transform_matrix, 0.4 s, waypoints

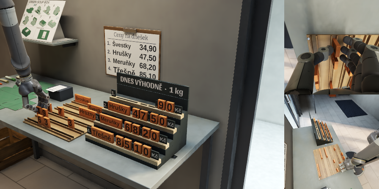R 432 187 914, 17 4 -98, 95 24 18, 19, tips 0 -6 173, 30 39 178, 0 36 178, -30 37 178. Camera -56 -1275 1517, 61 71 -34, 76 -65 0
matrix: -0.243 0.954 0.175 0.432 0.970 0.239 0.044 0.187 0.001 0.180 -0.984 0.914; gripper: 0.019; thumb: 0.000 -0.006 0.173; index: 0.030 0.039 0.178; middle: 0.000 0.036 0.178; ring: -0.030 0.037 0.178

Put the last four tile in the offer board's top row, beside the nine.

gripper: 0.009; thumb: 0.000 0.001 0.169; index: 0.030 0.038 0.178; middle: 0.000 0.033 0.179
